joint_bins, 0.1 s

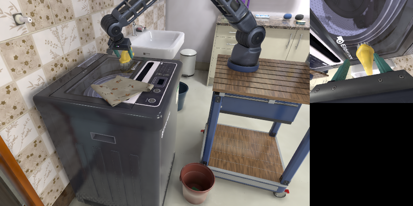R joints -32 44 8 80 -32 79 -43, 823 309 988, 3 -53 -85, 100 7 0, 71. Camera 322 1285 1391, 26 -78 -56, -95 -31 -1

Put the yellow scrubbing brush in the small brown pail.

128 128 128 128 128 128 128 72
